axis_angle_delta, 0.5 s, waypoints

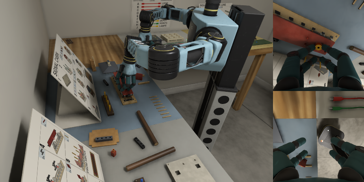R 364 -178 100, 0 0 -100, -89 -46 0, 57, tips 19 -37 119, 19 36 119, -19 36 119, -19 -36 119. L 422 210 68, 14 18 -97, -78 62 0, 14, tips 19 15 131, 19 -15 131, -19 -11 129, -19 10 130. Base. Camera 282 959 588, 8 -81 -58, -99 -13 4

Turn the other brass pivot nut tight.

right position: 0.0 0.0 0.0; rotation: -0.98 -0.20 0.01 0.1; gripper: 5.7; thumb: 0.0 0.0 0.0; index: 0.0 0.1 0.0; middle: 0.0 0.0 0.0; ring: 0.0 0.0 0.0
left position: 0.3 -0.3 0.2; rotation: 0.01 0.00 -1.00 16.6; gripper: 2.1; thumb: 0.0 0.4 0.0; index: 0.0 -0.3 0.0; middle: 0.0 -0.2 0.0; ring: 0.0 0.2 0.0
base: 0.0 0.0 0.0
